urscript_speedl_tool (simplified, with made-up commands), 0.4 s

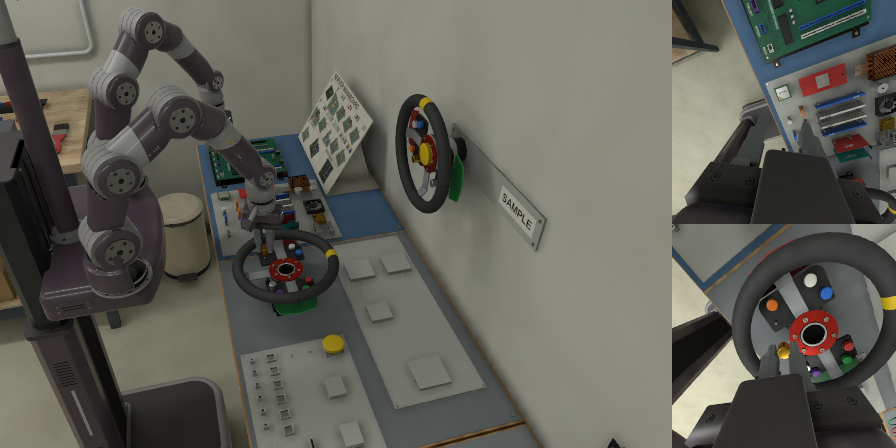R -164 933 1112, 0 100 0, 100 0 -9, 17. L -349 889 1535, 1 100 1, 97 -1 -24, 46. Base. Camera 1951, 1 61 79, 100 -2 0

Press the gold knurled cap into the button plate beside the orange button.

right: speedl(in_tool([0.045, -0.017, 0.072, 0.00, 0.00, 0.03]), a=5)
right: rq_move(255)
left: speedl(in_tool([0.001, 0.000, 0.000, 0.00, 0.00, 0.00]), a=5)
left: rq_move(130)
set_base([0.000, 0.000, 0.000])
